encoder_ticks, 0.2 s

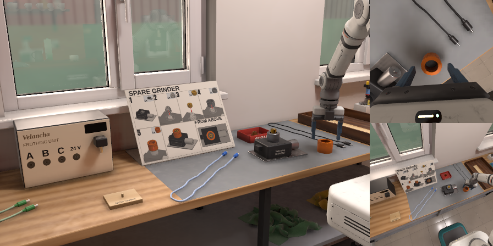R joints 26 43 97 0 40 -168, 570 -248 64, 0 0 -100, -62 -78 0, 83. Torso joints 487. Base. Camera -434 893 525, 86 -44 -27, -46 -89 -2
2343,2534,3152,2050,2506,142,83,487,0,0,2048

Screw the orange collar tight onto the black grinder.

2344,2551,3154,2050,2487,142,83,487,0,0,2048
